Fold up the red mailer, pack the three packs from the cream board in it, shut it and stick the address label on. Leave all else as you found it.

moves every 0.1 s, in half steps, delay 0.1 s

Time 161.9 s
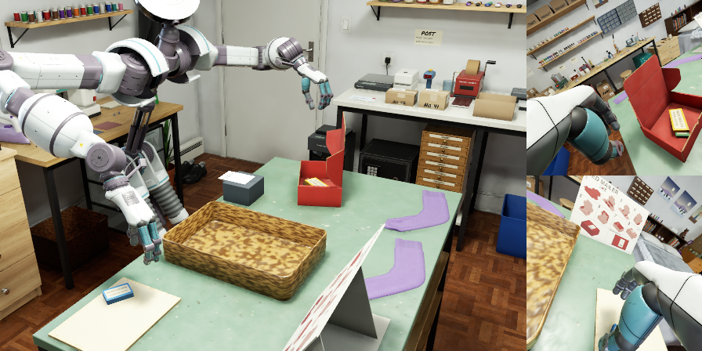C524 R419680536501600499561499421084t521506653i530610655m506610655e310576602 L555642745510598483417517553020t521462653i530422654m506421654e501621877

R435556448497516501500
R452562460497512501500
R471548477
R489520491
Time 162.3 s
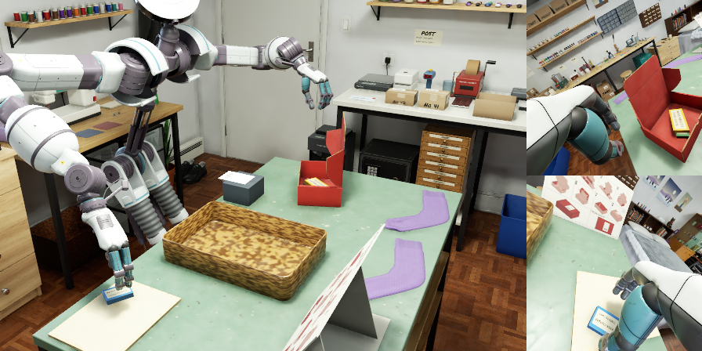C524 R406691525501600499552499415084t521506653i530610655m506610655e309578602 L555642745510598484417517553020t521462653i530422654m506421654e501621877

hold
hold
hold
R499524497t500502500i500499500m500499500
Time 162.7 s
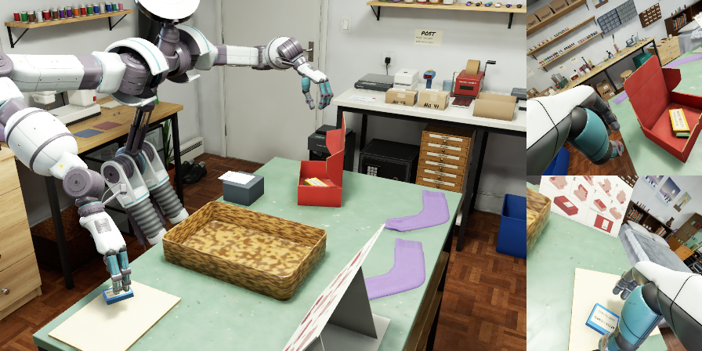C524 R406692525501600498552498415084t521506653i530610655m506610655e309579602 L555642745510598483417517553020t521462653i530422654m506421654e501621877

R500546496500502500500t500506500i500496500m500495500
R502546496i500495500
R501532498t500505500i500495500m500495500
R499524502t500505500i500495500m500495500
